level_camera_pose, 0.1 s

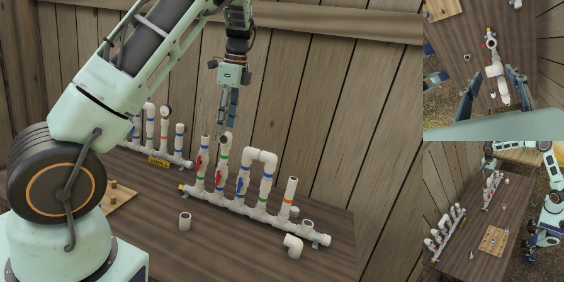R 78 258 796, 1 100 0, 42 0 91, 65. Base. Camera 564, 5 37 93, 99 -12 0
R519565449501600500542500591065 B500500500

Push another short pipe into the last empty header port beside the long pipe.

R509563449501600500547500588062
